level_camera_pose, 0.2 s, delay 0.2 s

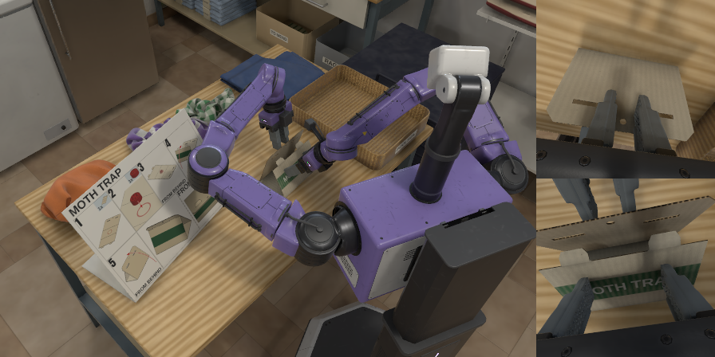R 98 1053 982, -48 78 41, 65 0 76, 79. L 44 1009 1027, 16 98 -14, 65 0 76, 24. Base. Camera 1921, 1 75 66, 100 -1 0
R524763496452578541565500576079 L511752507516598486565500576024 B500500500

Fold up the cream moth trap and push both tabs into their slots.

R524763496451577541565500576079 L512753506519597484565500576024
